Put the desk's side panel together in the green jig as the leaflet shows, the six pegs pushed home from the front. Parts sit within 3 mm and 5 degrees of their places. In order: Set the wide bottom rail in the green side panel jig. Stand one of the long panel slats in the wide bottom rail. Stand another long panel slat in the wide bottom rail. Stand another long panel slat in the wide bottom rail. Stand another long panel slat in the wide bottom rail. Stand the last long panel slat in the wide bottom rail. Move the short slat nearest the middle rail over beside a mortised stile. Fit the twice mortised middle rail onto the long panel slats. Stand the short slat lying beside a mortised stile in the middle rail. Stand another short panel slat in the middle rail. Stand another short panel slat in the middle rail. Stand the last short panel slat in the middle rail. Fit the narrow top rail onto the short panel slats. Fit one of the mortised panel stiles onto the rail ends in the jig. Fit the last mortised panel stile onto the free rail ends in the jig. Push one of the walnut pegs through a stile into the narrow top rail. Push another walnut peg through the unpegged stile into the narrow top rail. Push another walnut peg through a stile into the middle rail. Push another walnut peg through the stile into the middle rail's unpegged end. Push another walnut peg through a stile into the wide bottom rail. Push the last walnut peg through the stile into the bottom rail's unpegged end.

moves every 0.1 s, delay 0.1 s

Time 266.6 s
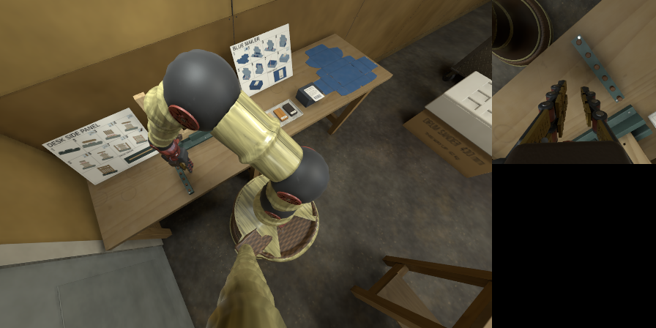C567 R424695329501600501400501505024e483547299

R487532464499495501500
R491528473
R495522484
R498516493
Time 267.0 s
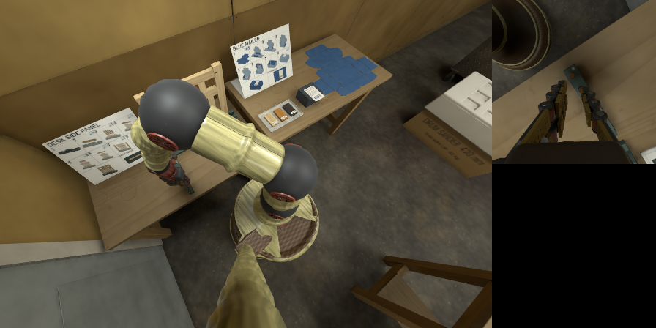C567 R419710313501600500400501494024e472554296

R499508499
hold
R501498500500500501500
hold
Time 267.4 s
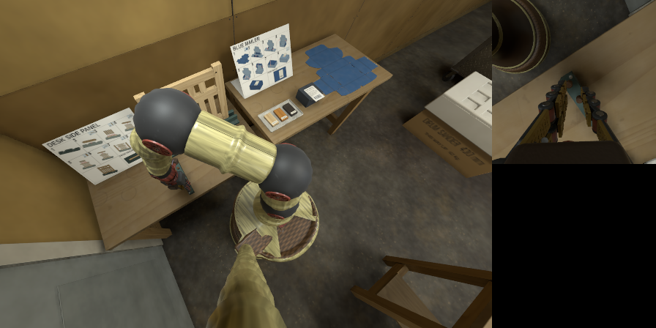C567 R417717309500600500400500495024e469557296

hold
hold
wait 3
R502498501
hold
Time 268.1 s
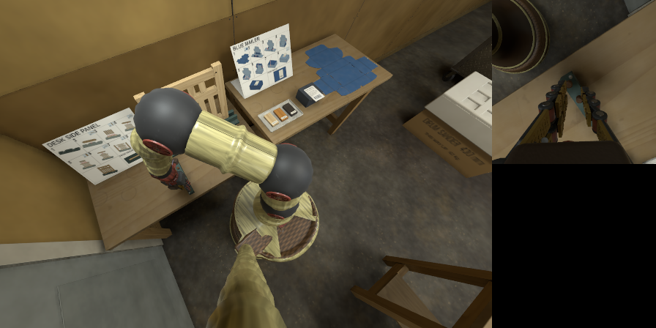C567 R417716309500600500400500494024e469557296

hold
hold
R504505499
R506512497
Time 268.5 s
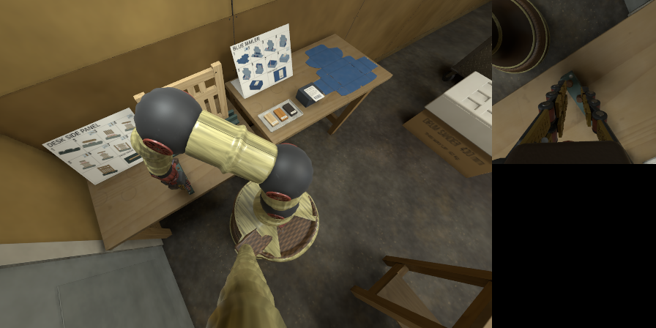C567 R418716310500600500400500494024e469557296

R507517497
R505517498
R504514499
R502510499
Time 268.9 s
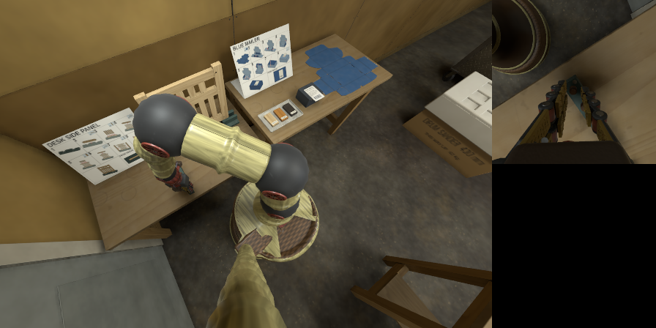C567 R420724309500600500400500494024e466561296

R501504500
hold
hold
R501498500500500500476
hold
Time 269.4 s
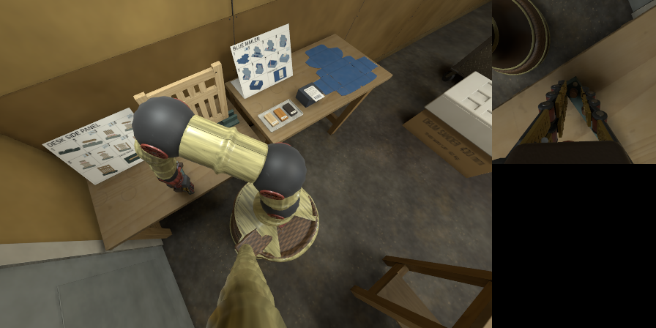C567 R420726309500600500400500494024e465563297

hold
hold
hold
hold
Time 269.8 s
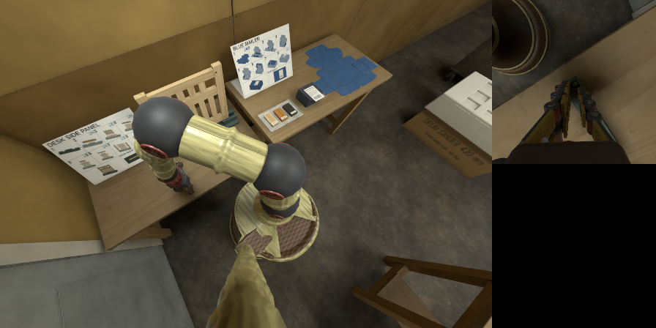C567 R420726309500600500400500494012e465563297

hold
hold
hold
hold
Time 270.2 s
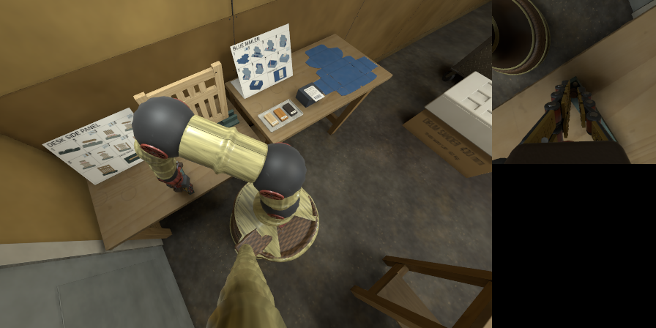C567 R420726309500600500400500494011e465563297

R502488500
R502477500
R504464505501498503500
R509458513502497506500
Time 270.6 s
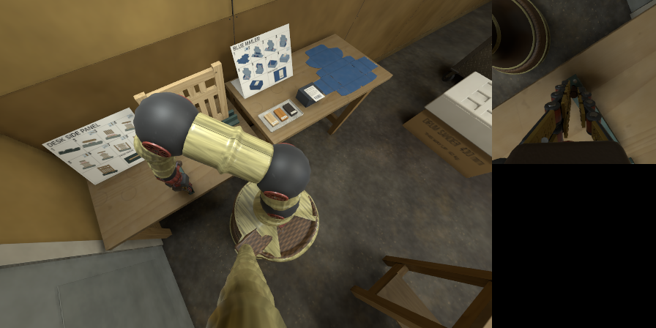C567 R420722309500600500400500494011e468560296

R517457528505497512500
R526460541508497517500
R530462549511499519500
R530462551514501519500
